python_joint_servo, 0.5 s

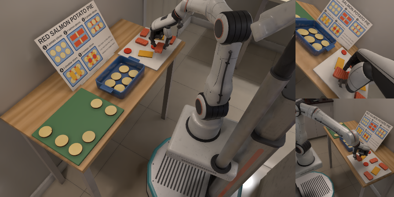R joints 56 2 112 20 63 -97, 429 -334 89, -4 -1 -100, 100 8 -4, 20, tips 21 38 177, 21 96 178, 9 62 97, -14 59 86, -31 57 78. Torso joints 391. Base. Camera 97 678 909, 23 -59 -77, -92 -39 3
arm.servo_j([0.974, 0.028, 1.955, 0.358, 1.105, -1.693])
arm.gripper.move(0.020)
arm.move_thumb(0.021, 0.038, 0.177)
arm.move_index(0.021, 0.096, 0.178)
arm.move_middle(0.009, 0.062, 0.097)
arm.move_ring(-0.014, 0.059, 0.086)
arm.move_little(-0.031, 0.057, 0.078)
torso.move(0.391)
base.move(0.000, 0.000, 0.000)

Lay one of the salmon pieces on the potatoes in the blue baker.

arm.servo_j([0.563, -0.161, 2.100, 0.093, 0.935, -0.987])
arm.gripper.move(0.005)
arm.move_thumb(0.021, 0.042, 0.176)
arm.move_index(0.022, 0.092, 0.177)
arm.move_ring(-0.015, 0.059, 0.086)
arm.move_little(-0.030, 0.057, 0.078)
